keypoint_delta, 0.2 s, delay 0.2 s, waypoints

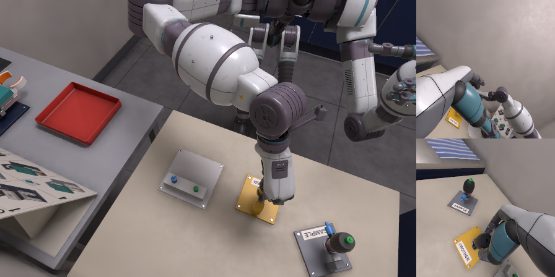R 170 610 237, 0 97 25, 9 25 -97, 22, tips 20 27 153, 23 86 155, 9 54 80. L 405 382 423, -100 5 4, 4 6 100, 119, tips 21 13 152, 30 -130 154, 6 -130 154. Camera 744, 2 85 52, 100 -2 0

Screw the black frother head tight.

R480502512562504459519496501t503516497i502486497m500502498 L501500500
